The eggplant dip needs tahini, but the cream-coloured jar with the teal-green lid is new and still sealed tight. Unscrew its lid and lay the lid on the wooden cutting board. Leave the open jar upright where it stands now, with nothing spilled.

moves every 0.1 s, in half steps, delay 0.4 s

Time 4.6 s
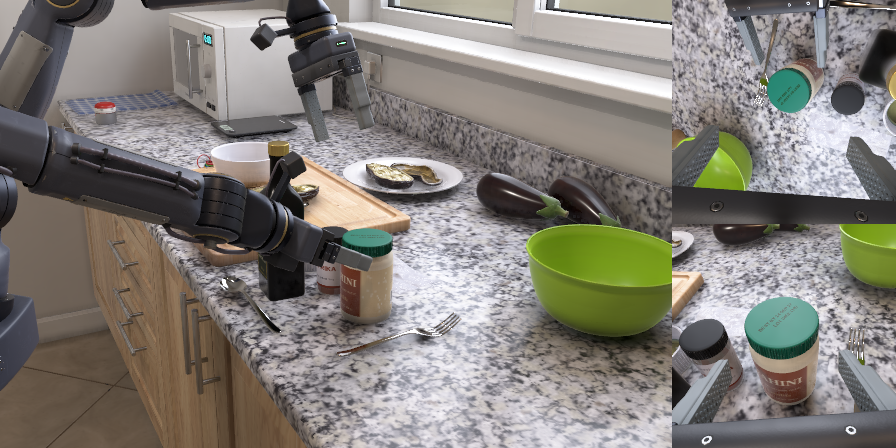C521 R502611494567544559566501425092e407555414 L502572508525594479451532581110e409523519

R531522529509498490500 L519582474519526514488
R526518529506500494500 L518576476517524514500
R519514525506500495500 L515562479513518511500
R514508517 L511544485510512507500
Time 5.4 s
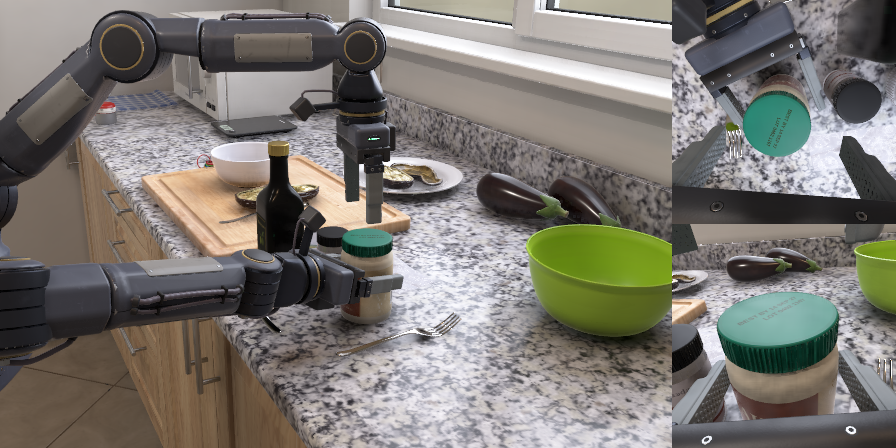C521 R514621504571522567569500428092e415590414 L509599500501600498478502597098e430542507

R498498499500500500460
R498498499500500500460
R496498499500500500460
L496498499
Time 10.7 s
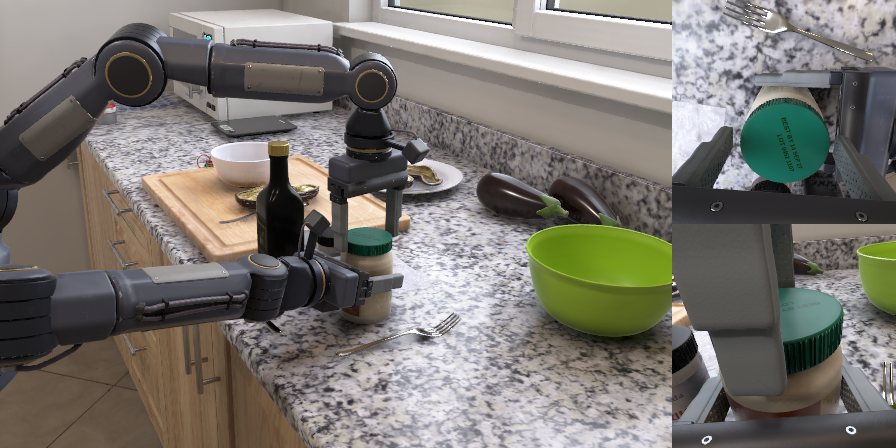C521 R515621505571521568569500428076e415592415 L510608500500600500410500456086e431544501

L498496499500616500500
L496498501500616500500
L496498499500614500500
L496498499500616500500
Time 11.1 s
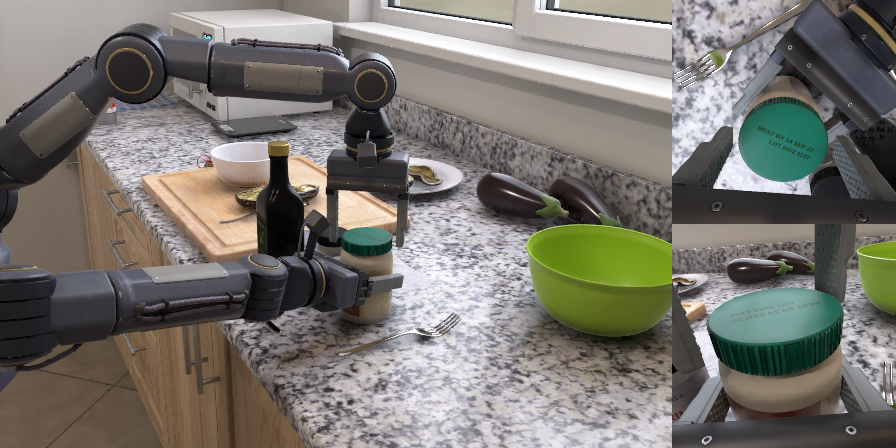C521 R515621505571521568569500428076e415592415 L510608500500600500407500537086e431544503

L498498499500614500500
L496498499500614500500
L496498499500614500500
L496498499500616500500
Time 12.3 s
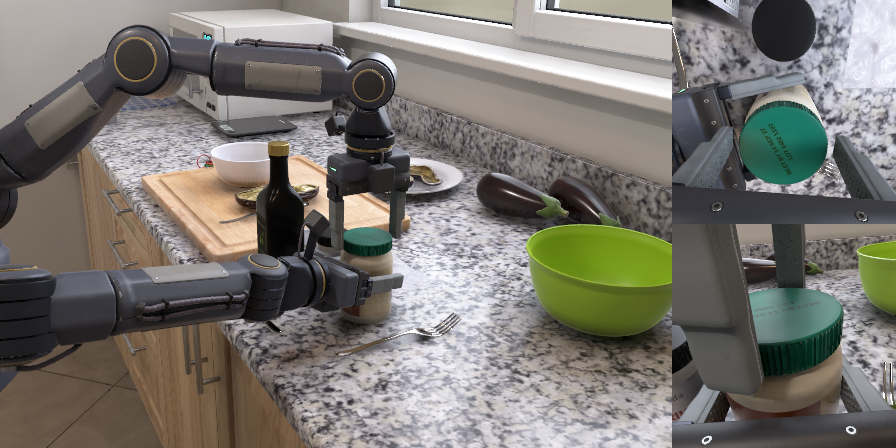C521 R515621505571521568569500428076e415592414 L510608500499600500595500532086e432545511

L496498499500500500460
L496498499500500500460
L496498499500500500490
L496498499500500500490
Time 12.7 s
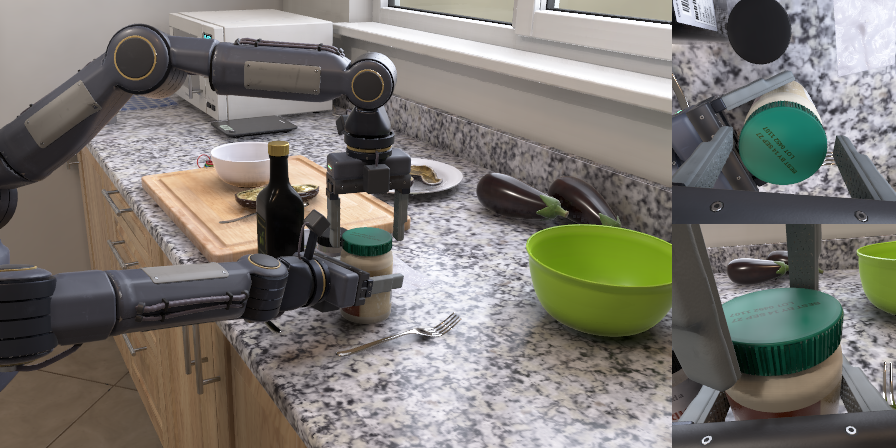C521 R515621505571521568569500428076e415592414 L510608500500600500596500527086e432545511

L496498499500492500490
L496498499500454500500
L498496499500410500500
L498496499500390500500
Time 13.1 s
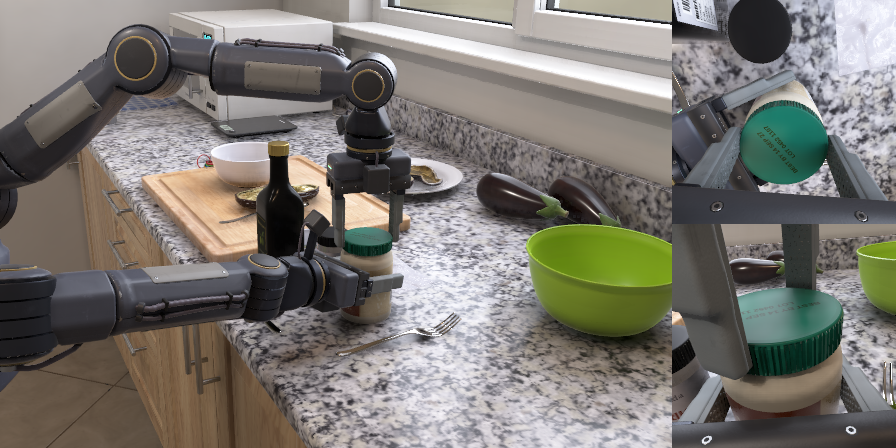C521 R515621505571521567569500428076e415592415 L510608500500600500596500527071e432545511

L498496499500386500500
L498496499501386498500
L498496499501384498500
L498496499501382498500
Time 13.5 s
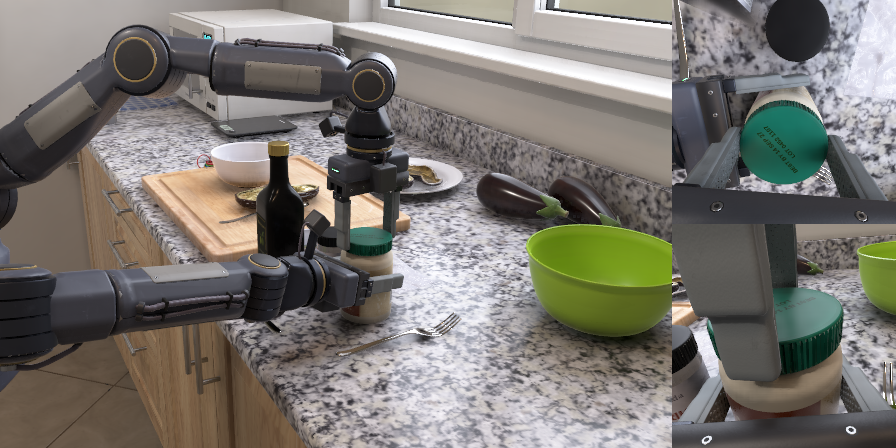C521 R515621505571521568569500428076e415592415 L510608500499600500576500564071e432545510

L497496501502382501500
L497496501502384501500
L497496501503386499500
L497496501503386499500
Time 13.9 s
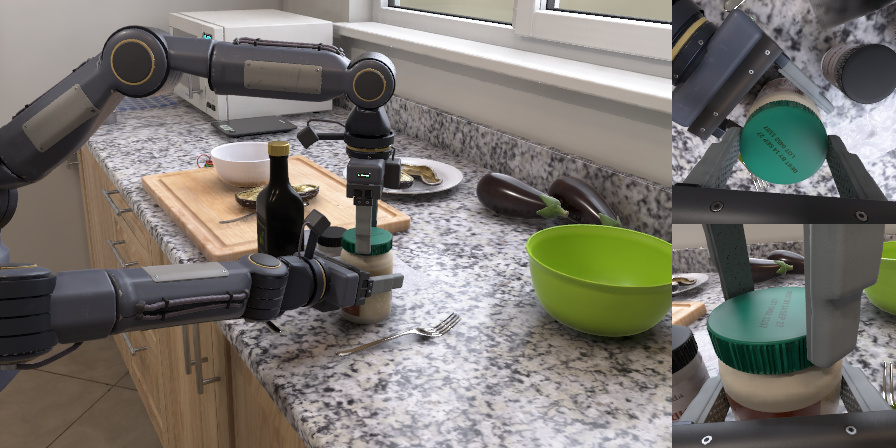C521 R515621505571521568569500428076e415592415 L510607500500600500494500600071e431544507

L497496501502384501500
L497496501502386501500
L497496501502382501500
L496496501503382499500
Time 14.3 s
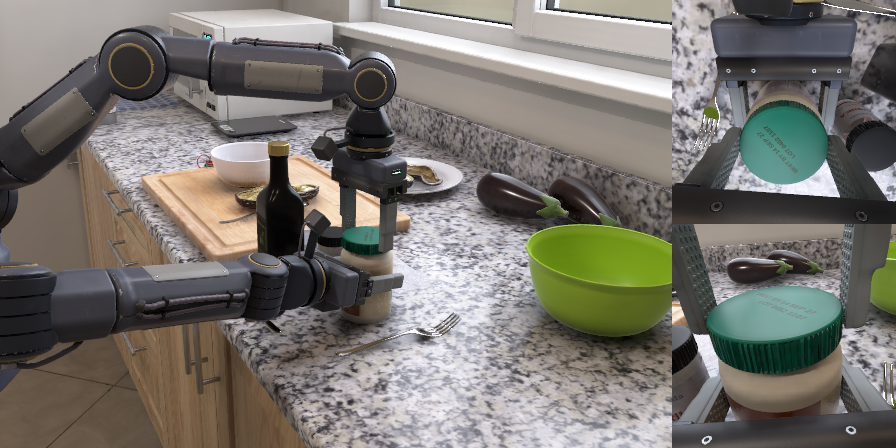C521 R515621505571521568569500428076e415591415 L510607499500600500429500571071e431544505

L495496503502384501500
L496496501502384501500
L497496501502382501500
L496496501502384501500
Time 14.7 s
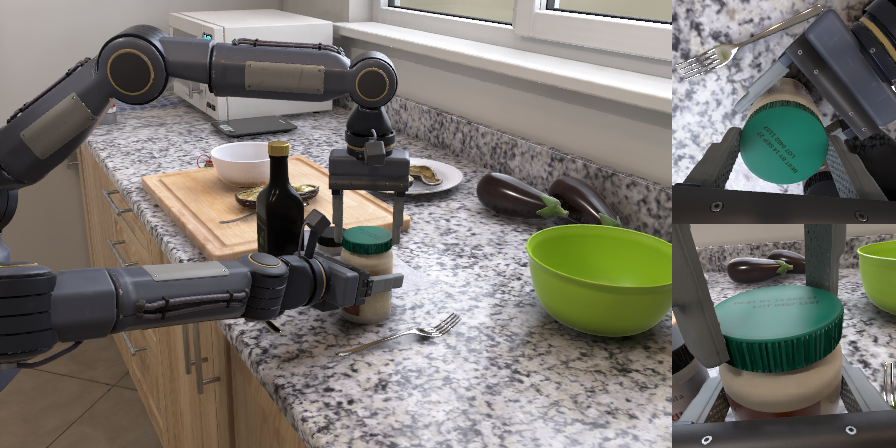C521 R515621505571521568569500428076e415592415 L510607500500600499401500486071e431544501

L496494501500394500500
L496492501500430500500
L496488501502470501500
hold
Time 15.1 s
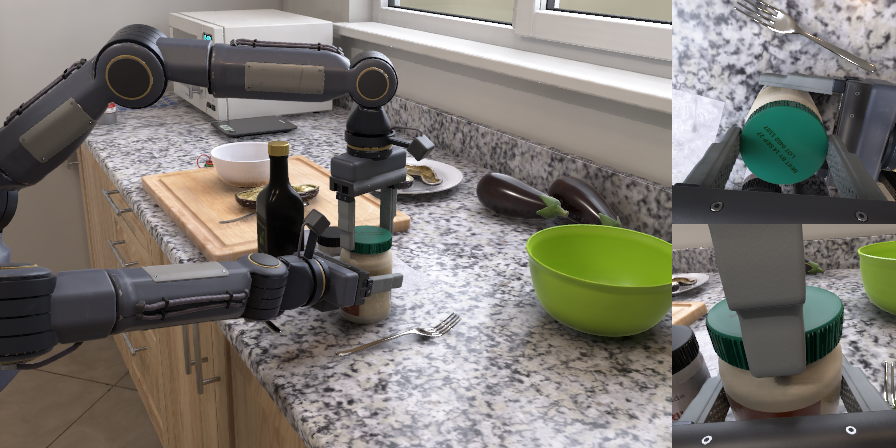C521 R515621505570521568569500428076e415592415 L510607500500600500436500423071e431544499

hold
hold
L497488497
L498476499499500497500
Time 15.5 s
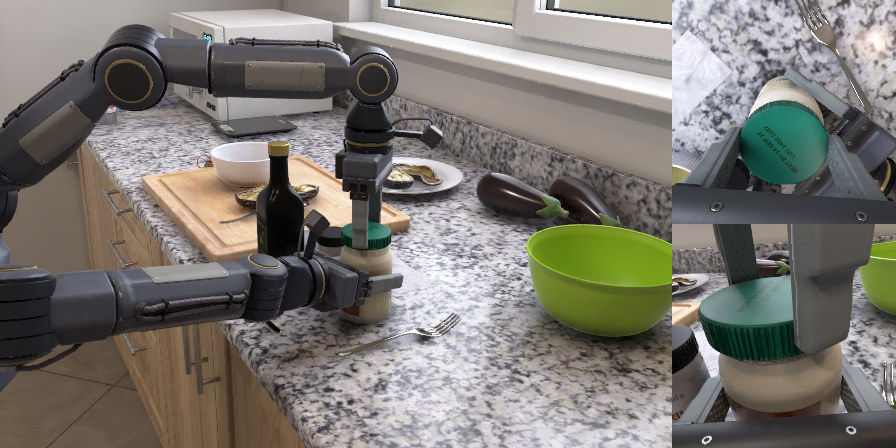C521 R515621505571521568569500428076e415592415 L510605500500600500473500404071e431544497

L498464506499498496500
L499458516500496494500
L500458534500492492500
L502464553500490487507
L506478575502486482500
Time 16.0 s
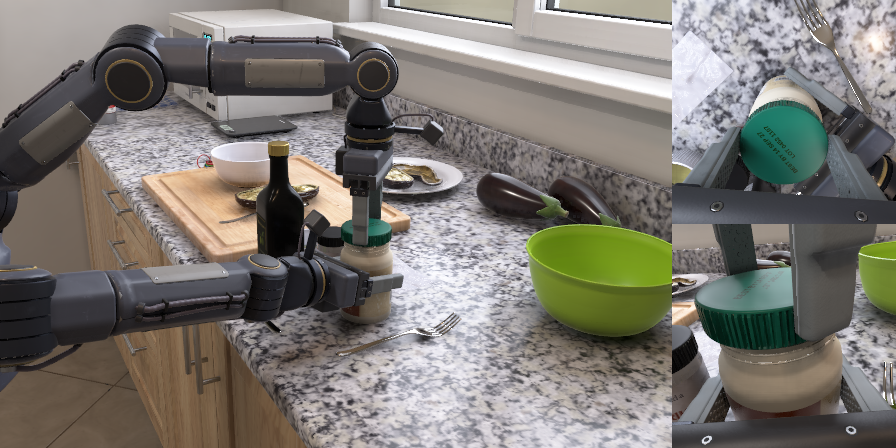C521 R515621505571521568569500428076e415592414 L510602500501600500473500404071e430543498

L507492590500484479500
L509504604501482477500e482476530
L510510610501480475500
L505514611501480475500
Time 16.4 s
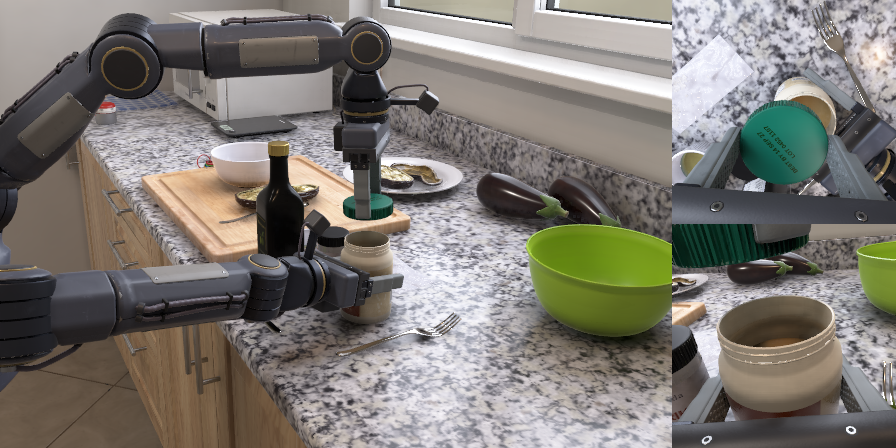C521 R515621505571521568569500428076e415592415 L511596507506600500477501403071e428540501

L500518607501482475500
L493522611501482475500
L486524605501482477500
L480528603501480477500
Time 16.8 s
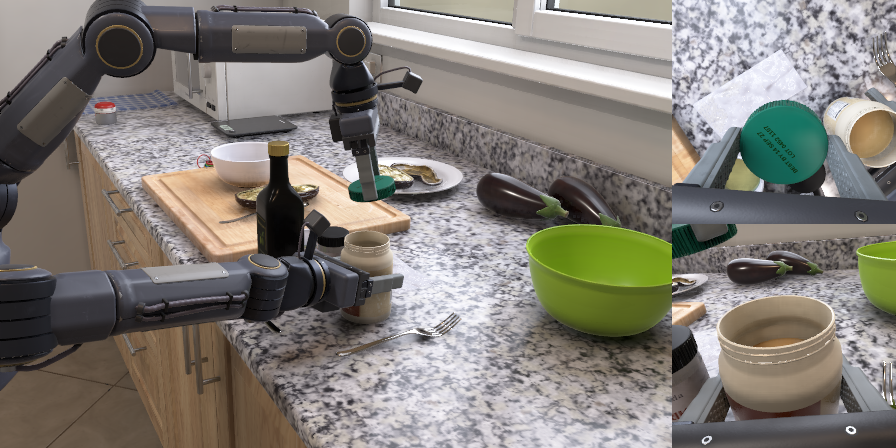C521 R515621505571521567569500428076e415592414 L514597530524597503492504400072e423533510

L476532604501480475500
L474532603501482475500
L473532600501482475500
L474536597501482477500
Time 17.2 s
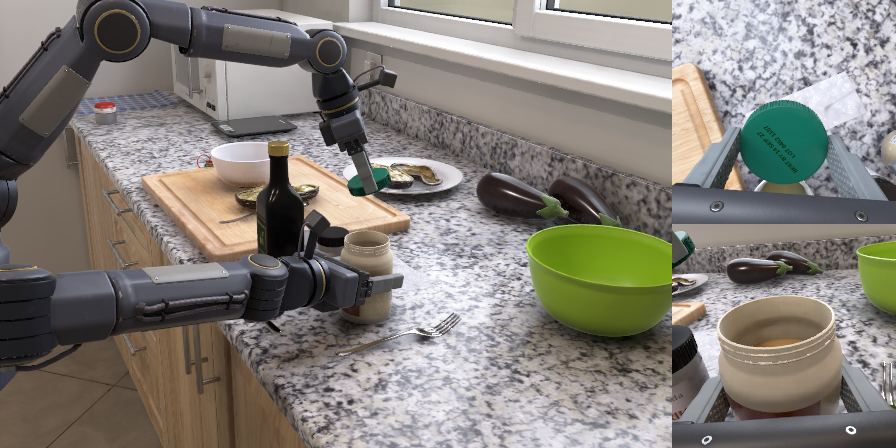C521 R515621505571521567569500428076e415592414 L513601550537593506504505400072e420531516

L474542588500484479500
L480544571501486484500
L486546558502490488500
L495544536500494492500
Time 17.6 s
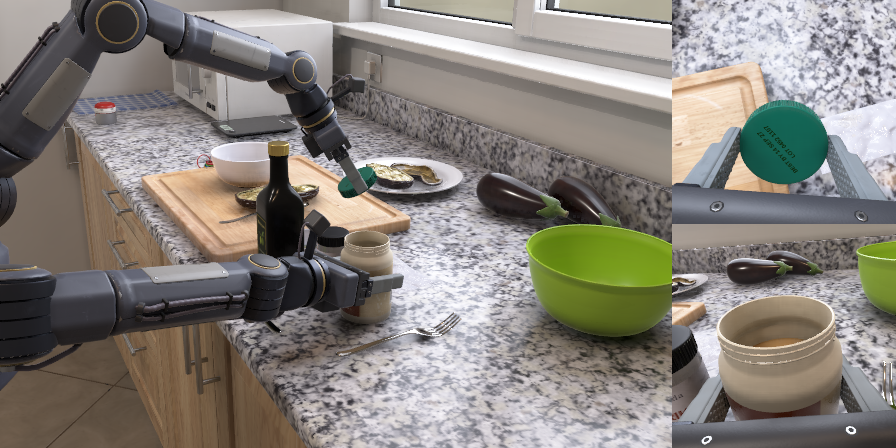C521 R515621505571521567569500428076e415592414 L508608572551585513519503402072e416530525

L500540519499496496500
L504536508
L507526504501500498500
L505524504
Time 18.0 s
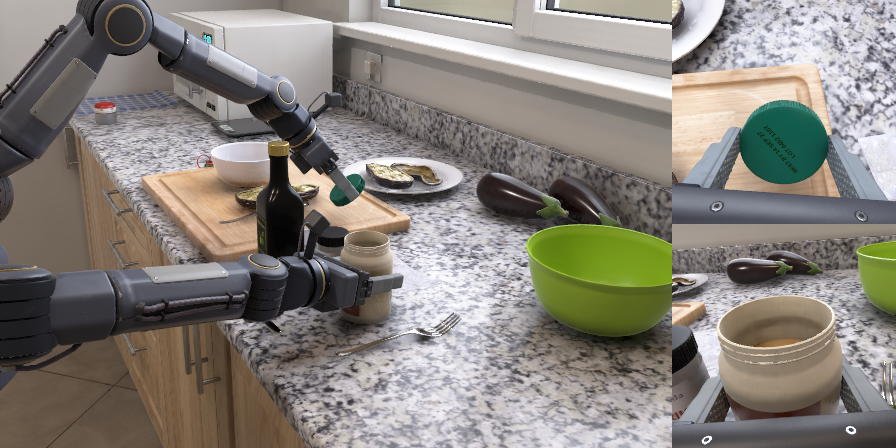C521 R515621505571521567569500428076e415592414 L505619590560578519529501404072e416534537

L503518503
L504510501
L503504499
hold
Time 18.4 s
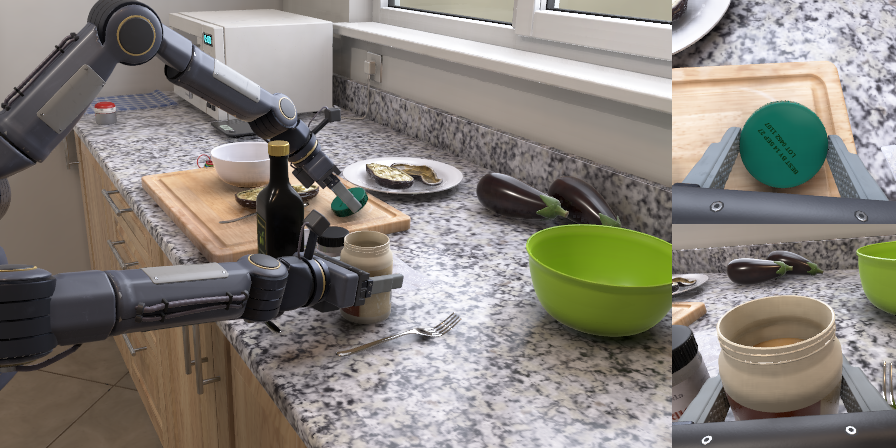C521 R515621505571521568569500428076e415592414 L506625591561577519531500405072e418537539

hold
R498498499500500500515 L499500497500500500519
hold
hold
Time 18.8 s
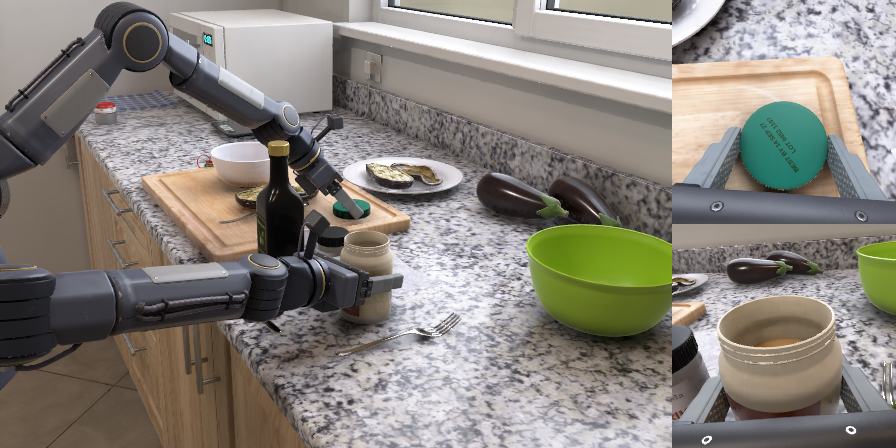C521 R515621505571521567569500428076e415592414 L507628592561577519530500405072e419540540

hold
hold
hold
R492496493 L496490499
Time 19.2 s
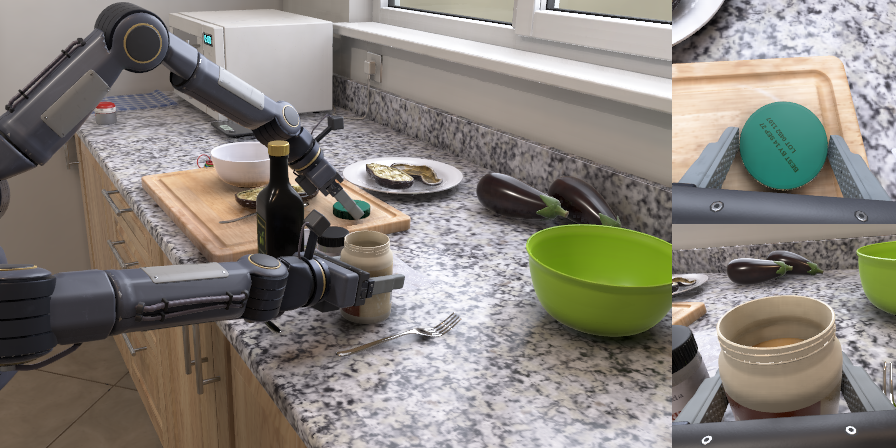C521 R515621505571521567569500428087e415592415 L507629592561577519530500405083e419540540

R483494486 L492482498
R470490474 L485468495500500500503
R456484459 L476454490
R445476443497500501504 L462442486500500500507
R432470428494500506500 L447432481
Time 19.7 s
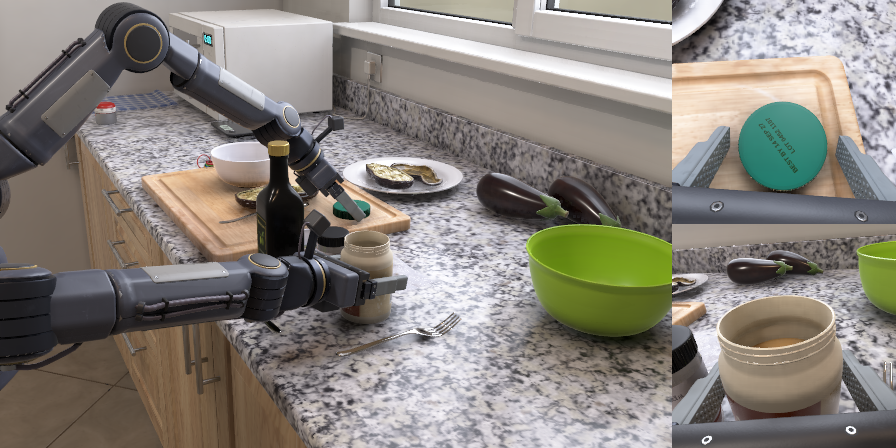C521 R515621505571521567569500428091e415592414 L508628592561577519530500405091e419540540

R428468423488498513511 L433430479500500500513
R429468419481498519500 L426432477
R437470421478500523506 L426442477500500500504
R447470427478500523500 L435452480
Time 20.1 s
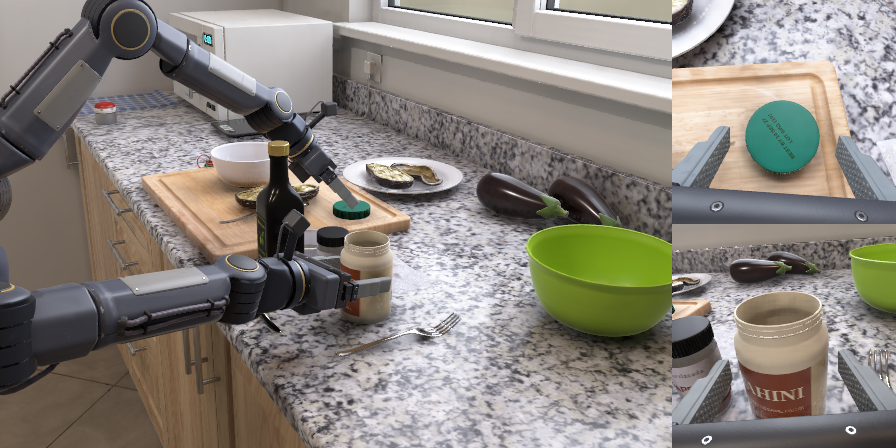C521 R505618495571522567569500427091e414587394 L502618590561577519530500405097e411530537

R460474441481500519500 L450464484
R473478458487500515500 L466474489
R484488476 L481486494
R493492489497500503500 L491494495
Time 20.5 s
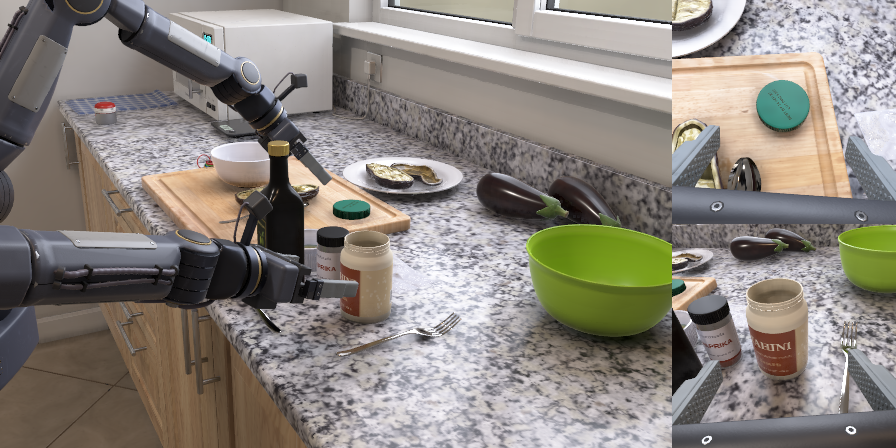C521 R493612481567537564569500428108e406563387 L489606586561577520530500405108e399521534

hold
hold
hold
hold
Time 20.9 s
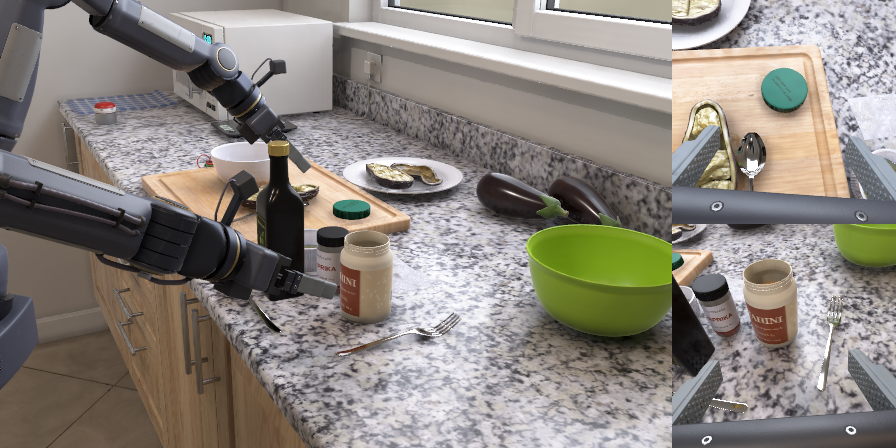C521 R487609472563549560569500428108e396541395 L481601584561577519530500405108e390517532

hold
hold
hold
hold
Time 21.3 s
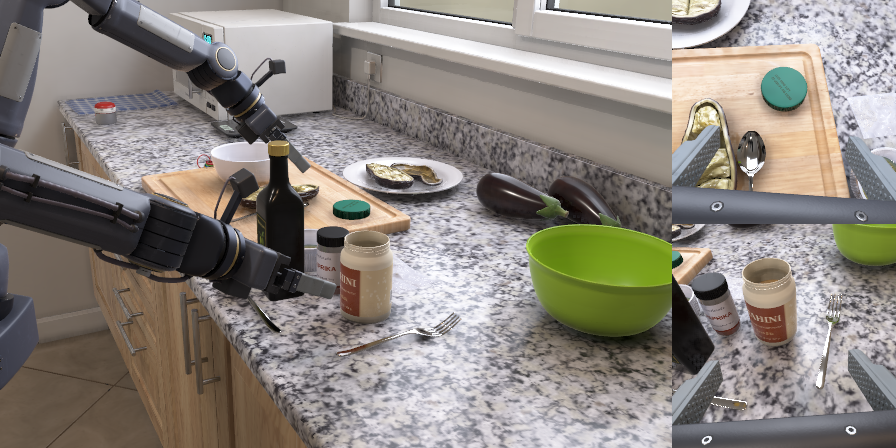C521 R487608472562550560569500428108e395540396 L481601583561577519530500405108e390517532

hold
hold
hold
hold
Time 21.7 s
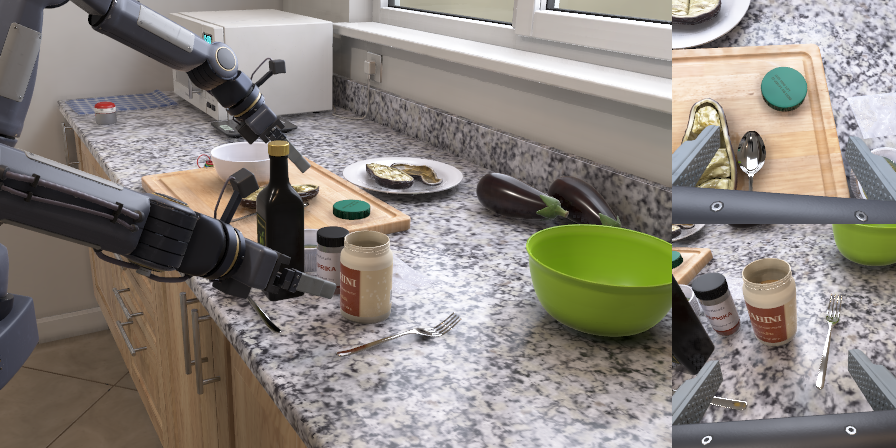C521 R487608472562550560569500428108e395540396 L481601583561577519530500405108e390517532

hold
hold
hold
hold
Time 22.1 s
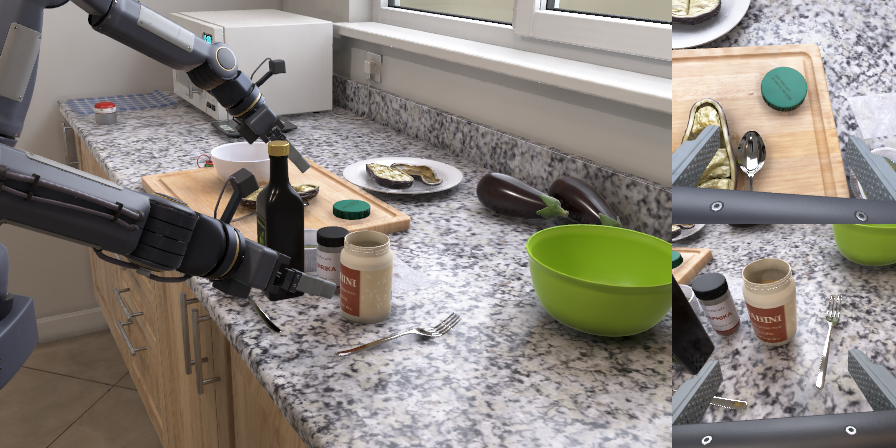C521 R487608472562550560569500428108e395540396 L481601583561577519530500405108e390517532

done
